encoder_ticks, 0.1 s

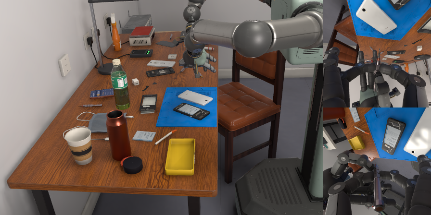R joints 114 46 -117 121 -29 19 -77, 471 -11 193, 1 70 -71, -33 -67 -66, 5, tips 0 -13 129, 23 86 141, 0 10 131, -23 86 141. L joints 106 46 -108 120 -34 16 -9, 471 -1 185, 1 -71 -71, 100 0 2, 5, tips 0 13 129, 23 -82 144, 0 -10 131, -23 -86 142. Torso joints 629. Base. Camera 505 1360 770, 8 -87 -49, -100 -4 -8
3342,2573,720,3420,1718,2259,1169,5,0,-13,129,23,86,141,0,10,131,-23,86,141,3249,2576,823,3411,1657,2232,1944,5,0,13,129,23,-82,144,0,-10,131,-23,-86,142,629,0,0,2048

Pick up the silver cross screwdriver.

3342,2574,720,3421,1719,2259,1169,0,0,9,112,23,82,144,0,-24,99,-23,82,144,3248,2576,823,3411,1658,2231,1945,7,0,14,129,23,-82,144,0,-11,131,-23,-87,141,629,0,0,2048
